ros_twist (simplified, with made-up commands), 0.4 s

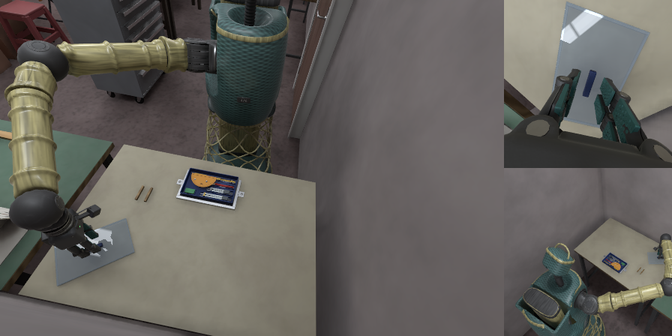R 839 -449 51, 0 -1 -100, 88 48 0, 35. Base. Camera 1061 -32 776, -60 8 -80, 0 99 10

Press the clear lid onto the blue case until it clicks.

twist: {linear: {x: 0.005, y: 0.002, z: -0.051}, angular: {x: 0.00, y: 0.00, z: 0.00}}
gripper: {position: 0.035}
cmd_vel: {linear: {x: 0.000, y: 0.000}, angular: {z: 0.000}}
